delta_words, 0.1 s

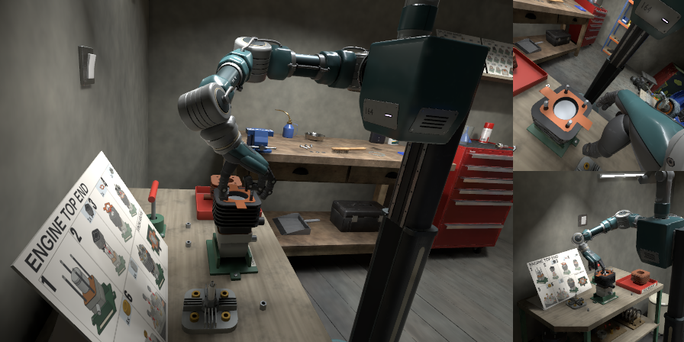R -1 248 601, -4 99 15, 92 -2 39, 78, tips 15 1 125, 23 93 126, 6 95 125, -10 40 66, -22 39 59. Base. Camera 1265, 4 30 95, 99 -12 0

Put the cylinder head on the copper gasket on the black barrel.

R left 1 up 6 near 16 ccw 20 tipright 1 close 6t500502500i500497500m500496500r499500500l500500500 B500500500
